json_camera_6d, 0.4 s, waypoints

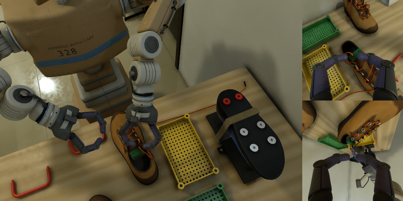R -137 105 631, 75 42 51, 18 -87 46, 13, tips 0 -15 130, 0 15 131. L -36 146 665, -8 94 33, -98 -13 13, 22, tips 0 19 130, 0 -19 130. Base. Camera 794, -5 -48 -88
{"right": {"position": [-0.137, 0.105, 0.631], "rotation": [-0.642, 0.249, 0.726, 0.180, -0.871, 0.457], "gripper": 0.013, "thumb": [0.000, -0.015, 0.130], "index": [0.000, 0.015, 0.131]}, "left": {"position": [-0.036, 0.146, 0.665], "rotation": [-0.170, 0.317, -0.933, -0.982, -0.133, 0.133], "gripper": 0.022, "thumb": [0.000, 0.019, 0.130], "index": [0.000, -0.019, 0.130]}, "base": [0.000, 0.000, 0.000]}

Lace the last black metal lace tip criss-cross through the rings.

{"right": {"position": [-0.130, 0.093, 0.649], "rotation": [-0.679, 0.355, 0.643, 0.056, -0.848, 0.528], "gripper": 0.013, "thumb": [0.000, -0.014, 0.130], "index": [0.000, 0.015, 0.131]}, "left": {"position": [-0.027, 0.109, 0.654], "rotation": [-0.092, 0.334, -0.938, -0.993, -0.103, 0.061], "gripper": 0.021, "thumb": [0.000, 0.020, 0.130], "index": [0.000, -0.018, 0.130]}, "base": [0.000, 0.000, 0.000]}
